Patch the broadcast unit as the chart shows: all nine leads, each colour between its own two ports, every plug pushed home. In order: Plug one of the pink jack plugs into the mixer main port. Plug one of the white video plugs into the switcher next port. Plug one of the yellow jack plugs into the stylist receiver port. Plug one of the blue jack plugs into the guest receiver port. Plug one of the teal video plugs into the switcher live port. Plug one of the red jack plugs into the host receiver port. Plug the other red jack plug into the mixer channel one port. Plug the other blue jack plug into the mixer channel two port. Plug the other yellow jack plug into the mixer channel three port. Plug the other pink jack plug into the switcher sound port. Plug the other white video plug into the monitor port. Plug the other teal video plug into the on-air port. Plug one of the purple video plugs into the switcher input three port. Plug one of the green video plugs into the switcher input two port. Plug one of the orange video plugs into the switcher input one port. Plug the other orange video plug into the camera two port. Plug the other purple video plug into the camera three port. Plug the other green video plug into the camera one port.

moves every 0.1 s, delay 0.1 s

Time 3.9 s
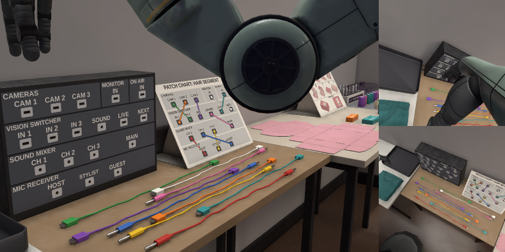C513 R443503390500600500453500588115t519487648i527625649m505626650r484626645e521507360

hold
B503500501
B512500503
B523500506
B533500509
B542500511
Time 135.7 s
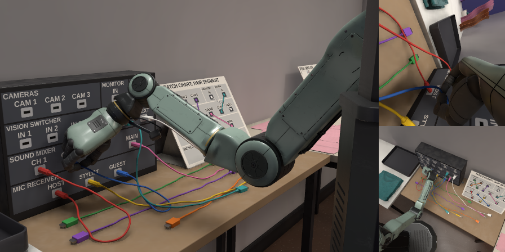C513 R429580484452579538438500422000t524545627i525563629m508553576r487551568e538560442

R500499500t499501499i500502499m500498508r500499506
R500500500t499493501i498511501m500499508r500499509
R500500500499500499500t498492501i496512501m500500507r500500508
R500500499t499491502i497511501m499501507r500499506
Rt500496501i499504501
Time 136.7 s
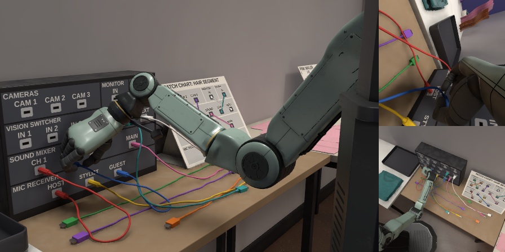C513 R430580483453580538437500422005t522539629i524574631m508552590r487548580e539561441

R500500501i500495500
Rt500501500i500495500
R500500501t500503500i500495500
R499500501t500504500i501495500
Rt500504500i500499500
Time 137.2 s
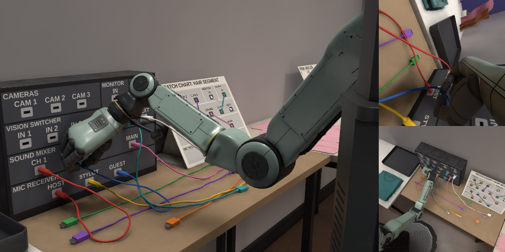C513 R430580484453580538437500422000t522543629i525566631m508552590r487548580e539561441

R498500501t500500499i500499499
R498500502t501507496i502492495m500500498r500500498
R497500503t502514492i503485491m500499496r500500496
R496500503t503520489i504481488
R496499503t502519490m500500496r500500496
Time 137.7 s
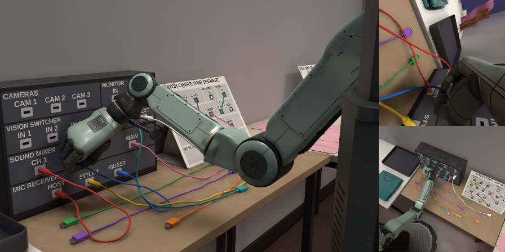C513 R430580484453580538437500422000t523545627i526563629m508552586r487548576e538560442

R496499504m500500496r500500497
R495499504m500500496r500500497
Rm500500496r500501497
R495499504m500500496r500501497
hold
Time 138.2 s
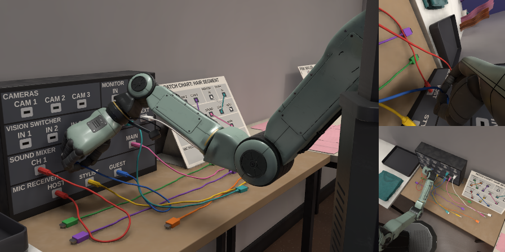C513 R429580484453580538437500422000t524546627i525563629m508552580r487549571e538560442

Rm500500497r500501497
hold
Rt501518491i503484490m500501498
R498499502t501512494i502490494m500500502r500499502
R500499501t499500499i499503499m500500508r500499506
R500500500t499492502i498512502m500500507r500497508
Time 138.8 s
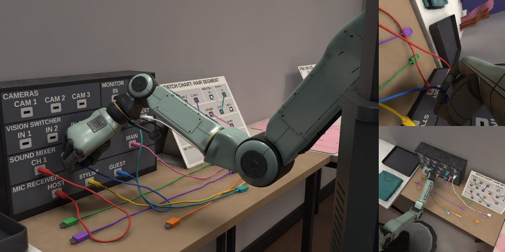C513 R430580484453579538437500422000t523545627i526564629m508552580r487549571e538560442

Rt499490503i497513502m500500508r500498508
R500499499t499490503i498511502m500500506r500500506
R501498498t499496500i499504500r500501503
R504493496t500500499i500500499
R508487495i500499500
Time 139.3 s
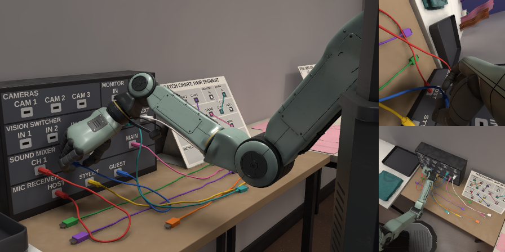C513 R430579483453580538437500422010t522535629i523577630m508552589r487548580e539561441

R516485495500502499500i500499500
R525487498500506499500
R536491505500511500500
R544495511499515500500
R547499515499518500500
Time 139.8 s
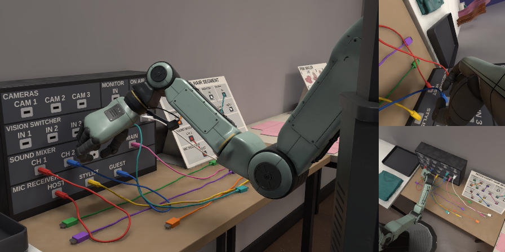C513 R444573484458580543428500430009t522536628i523577630m508552589r487548580e545565438

R547501518500519500500
R547503519501519500500
R546503520501518500500
R546504520501518500500
R546505520501519500500
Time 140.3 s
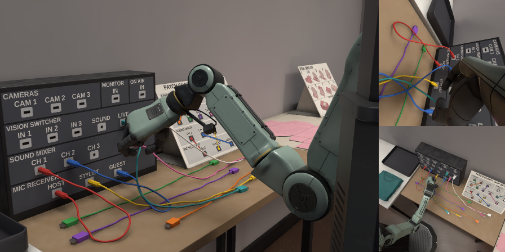C513 R473574495476579556407498462009t522536628i523577630m508552589r487548580e564574429

R546505521501519500500
R545505521501519500500
R545506521501519500500
R545507521501519500500
R545507521501519500500
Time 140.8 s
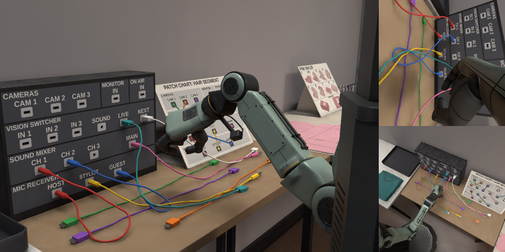C513 R499577507496579562400497497009t522536628i523577630m508552589r487548580e576578421

R545507521501519499500
R545508521502519499500
R545509521502519500500
R546511521502519500500
R546512521502518499500
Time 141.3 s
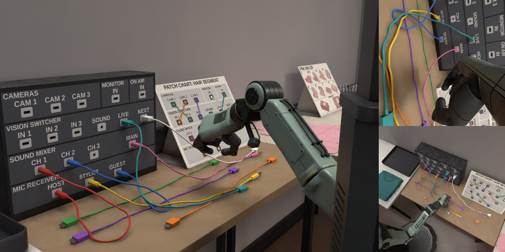C513 R525581519517578561405496532009t522536628i523577630m508552589r487548580e582579414

R545514520502518499500
R542517519503517500500
R532519514503513499500
R521519509502509499500
R510512504
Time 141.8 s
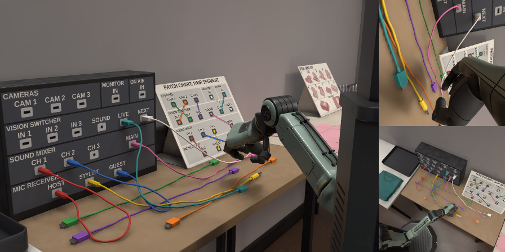C513 R545590527533576556417494556009t522536628i523577630m508552589r487548580e586579409

R503504501
hold
hold
R503510508499500500500
R507520515
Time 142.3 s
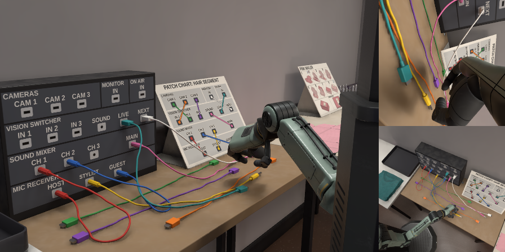C513 R547593529534576556417495556009t522536628i523577630m508552589r487548580e586579409

R507522515499499501500
R505521511
R504519507
R502516503i500498500
R500510500t500504500i501495500
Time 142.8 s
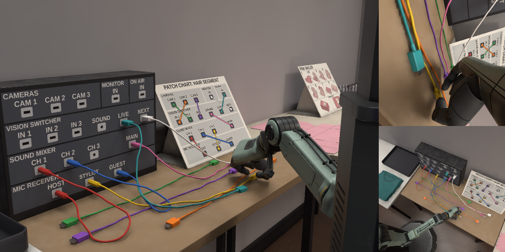C513 R549604534532577555417495556009t522536628i523576630m508552589r487548580e585579410

R500504500
Ri500495500
Ri500495500
Rt500501500i500495500
Rt500502500i501495500
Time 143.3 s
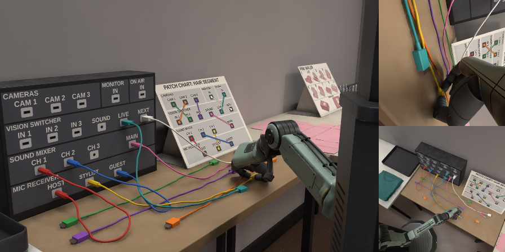C513 R549605534532576556417494556002t522540628i524570631m508552589r487548580e585579410

Rt500501499i500498499
Rt501506497i501494496m500500497r500500497
Rt502510495i502490494m500500496r500500496
Rt502511495
Rt501512495i502488495m500500496r500500496
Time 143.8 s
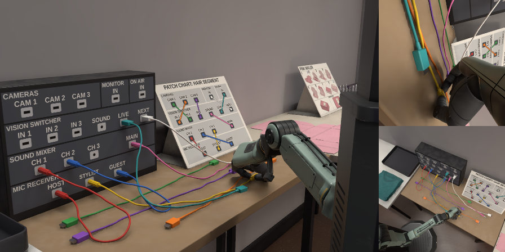C513 R549605535532577556417494556001t522541628i524569630m508552586r487548576e585579410

Ri502488494m500500496
R500499499m500500496r500500497
R500489499t502513494m500500496r500501497
R497477498500499500500t502511495i502490495m500500496r500501497
R487470491499495500500t502509496i502491496m500500496r500501497
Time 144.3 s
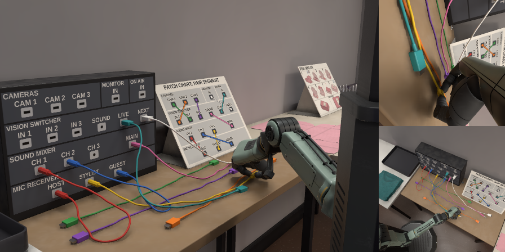C513 R549601534532577556417495555000t522541629i524568631m508552580r487549572e585579410

R476468482499490499500t501506497i501495497r500501497
R469469476499487499500i501494497m500501498
R465472474498485499500t501508496i501493496r500501498
R463476473498485499500t502509496i502492496m500502499r499502499
R462479473499484499500t502510495i502491495
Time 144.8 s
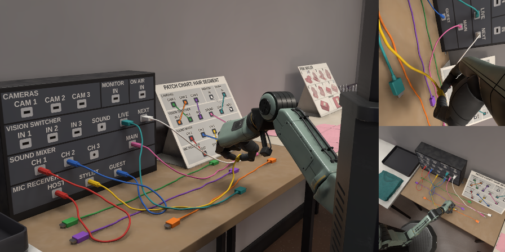C513 R531584521519577561406497533001t522541628i525568631m508553576r487551568e584579413

R460481472499483499500t502511495i502490494
R458483473499483499500t502512494i501489493
R457485474499483500500
R457488475499483500500t502514494i502487494
R456490476500482500500
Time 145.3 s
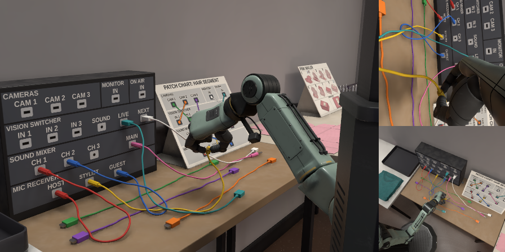C513 R507575506501577564400500502001t522541629i524568631m508554576r486552567e579578418

R454491477500481500500
R453494479499482500500
R452497481499482500500
R451499483500481500500
R450501485500482501500
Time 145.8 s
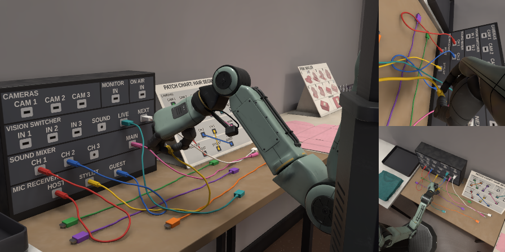C513 R480572495480577561405501468001t521541629i524568632m508554576r486552567e568576425

R450504489499483501500
R450507493500483501500
R450509498500484501500
R452511503500486501500
R461510507500490501500
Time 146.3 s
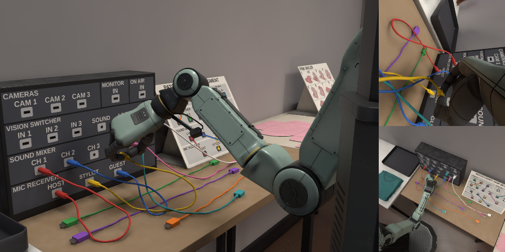C513 R455576491464577553418501443001t521541629i524568632m508554576r486552567e557571432

R472508509499494501500
R485504506
hold
Rt503512494i502489493
Rt503508496i502493495
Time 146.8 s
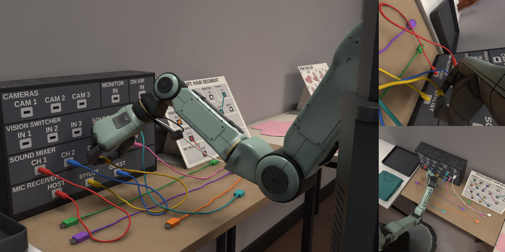C513 R445579494460577550422500437001t521541629i524568632m508554576r486552567e549567438

Rt502507497i501494496
Rt502507497
R501500502500496500500
R503500503499492499500
R503499505499490499500
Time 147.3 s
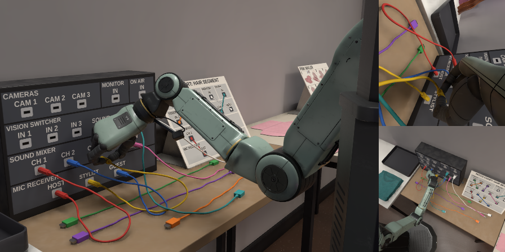C513 R445579494457577547426500433001t522541629i524568631m508554576r486552567e549566440

R503499506499490499500t502509496i502492496
R503499504499491499500t502510495i502491495
R503500502499493499500t502511494i502490494
R501499501t501510495i501491495
Rt501507497i500494497
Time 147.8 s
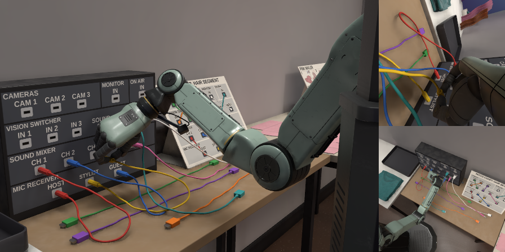C513 R446578496452578540436500423001t523541629i525568631m508554576r486552567e547564445

Ri501494497
hold
hold
R499500502500499500500
R497500503
R496499503
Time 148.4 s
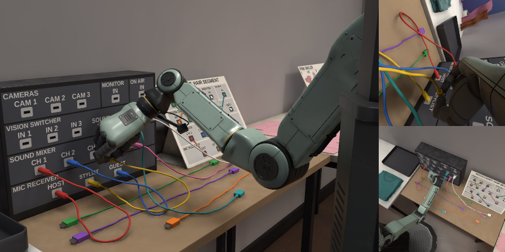C513 R445578497452579539437500422001t522541629i524568631m508554576r486552567e546563446

R496499503500500501500
R496500504
R496500504
R497499502
R499500501
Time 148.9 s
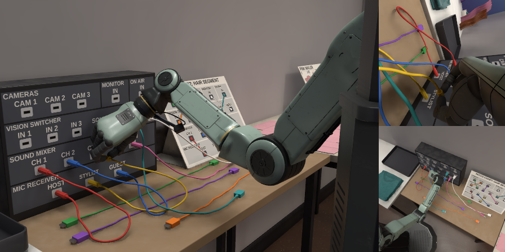C513 R443578499451578539437500422001t522541629i524568631m508554576r486552567e545561447

hold
hold
hold
R498500502t502508496
R495500504t502510495i502491495
R494499505t502511495
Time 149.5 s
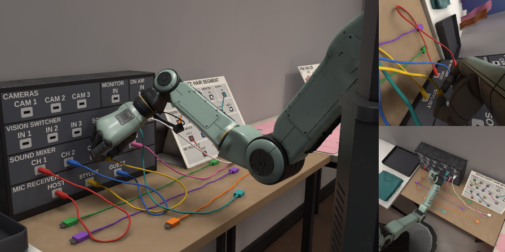C513 R442578499451578539437500422001t522541629i524568631m508554576r486552567e544561448

R494499505t501509496i501492496
R495500504t500503499i500497499
Rt499500500i500501500
Rt499499500i500501500
Ri500502500
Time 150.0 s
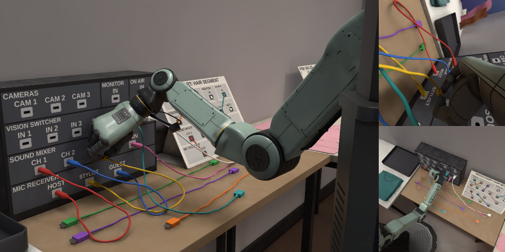C513 R440578501451578539437500422002t523540629i524569631m508554576r486552567e543559449

Rt500498500
R500500500t500496500i499503500
Rt500494500i499506500m500499504r500498503
Rt500497500m500498508r501497507
Rt500500499m500498509r501497508
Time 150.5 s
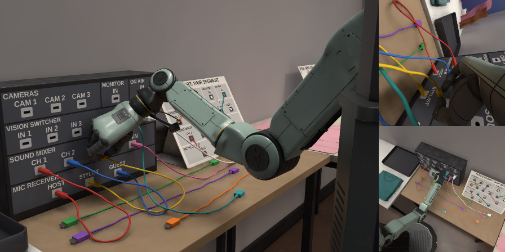C513 R440578501451578539437500422009t522535629i524574631m508554578r486551569e543559449

Rt500502500m500499508r500499507
Ri500500499m500500506r500500505
R501500499
R503501498r500500502
R506501496
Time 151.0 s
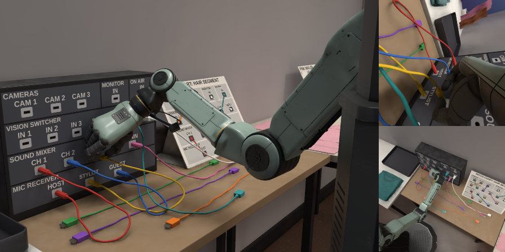C513 R440578501451578539437500422008t522537629i524576630m508552589r487549578e543560449

R509502493
R511502492t500501500i500499500
R509502494t500504499i501495500
R506502496
R502501499t500503500i501495500
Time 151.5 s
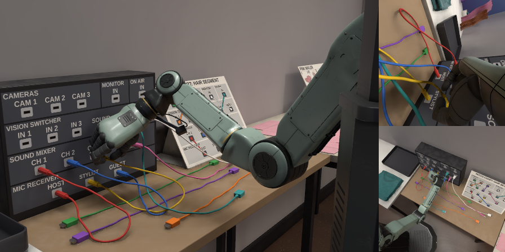C513 R445579497451578539437500422004t522539629i524573630m508552589r486549579e547563446

Ri500495500
R499500501t500502500i500495500
Rt500503500i500495500
Rt500504500i501495500
R499499501t500504500i501495500
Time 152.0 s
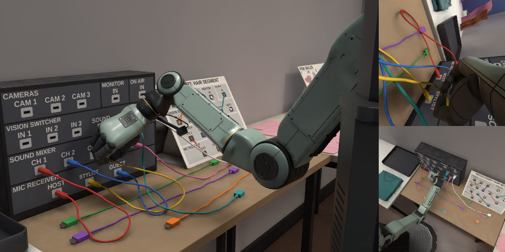C513 R445580497451578539437500422000t522543629i525566631m508552589r486549579e547563446

R497500503t500500499i500499500
R495500504t500508496i501492496m500500499r500500499
R493500506t502516492i503485491m500500496r500500496
R492500507t502521489i504481487
R491500508i504482488m500500496r500500496
